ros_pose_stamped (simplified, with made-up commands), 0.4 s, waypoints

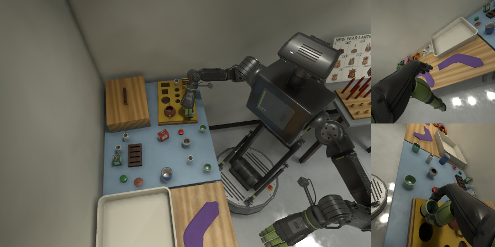R 241 -395 74, 0 2 -100, 84 54 1, 37, tips 14 19 124, 23 71 126, 7 72 125, -10 43 56, -22 42 51. L 435 338 344, -1 1 -100, -96 29 1, 96, tips 15 12 123, 21 -106 124, 4 -106 125, -13 -107 122, -28 -104 102. Base. Camera 773 257 1236, -33 -43 -84, -80 60 0
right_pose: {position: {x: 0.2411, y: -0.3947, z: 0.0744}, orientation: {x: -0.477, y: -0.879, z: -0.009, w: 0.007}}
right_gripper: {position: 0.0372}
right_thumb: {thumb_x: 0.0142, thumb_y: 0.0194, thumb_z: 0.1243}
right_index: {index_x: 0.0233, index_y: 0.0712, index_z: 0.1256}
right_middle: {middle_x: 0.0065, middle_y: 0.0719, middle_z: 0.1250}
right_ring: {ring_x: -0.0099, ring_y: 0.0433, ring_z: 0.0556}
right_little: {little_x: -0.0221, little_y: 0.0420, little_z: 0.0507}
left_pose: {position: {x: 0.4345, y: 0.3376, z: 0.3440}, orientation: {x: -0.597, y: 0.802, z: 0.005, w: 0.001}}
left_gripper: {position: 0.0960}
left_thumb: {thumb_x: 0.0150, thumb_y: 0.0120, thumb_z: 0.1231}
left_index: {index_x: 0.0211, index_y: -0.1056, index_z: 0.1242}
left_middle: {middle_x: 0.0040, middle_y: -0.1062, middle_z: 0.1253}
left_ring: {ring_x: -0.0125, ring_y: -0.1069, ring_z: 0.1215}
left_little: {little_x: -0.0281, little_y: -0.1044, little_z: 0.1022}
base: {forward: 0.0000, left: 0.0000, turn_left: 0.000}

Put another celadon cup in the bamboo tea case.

right_pose: {position: {x: 0.2430, y: -0.3955, z: 0.0668}, orientation: {x: -0.477, y: -0.879, z: -0.008, w: 0.007}}
right_gripper: {position: 0.0227}
right_thumb: {thumb_x: 0.0151, thumb_y: 0.0342, thumb_z: 0.1214}
right_index: {index_x: 0.0225, index_y: 0.0640, index_z: 0.1243}
right_middle: {middle_x: 0.0066, middle_y: 0.0656, middle_z: 0.1230}
right_ring: {ring_x: -0.0100, ring_y: 0.0435, ring_z: 0.0555}
right_little: {little_x: -0.0218, little_y: 0.0421, little_z: 0.0506}
left_pose: {position: {x: 0.4349, y: 0.3379, z: 0.3438}, orientation: {x: -0.597, y: 0.802, z: 0.005, w: 0.000}}
base: {forward: 0.0004, left: 0.0002, turn_left: -0.001}
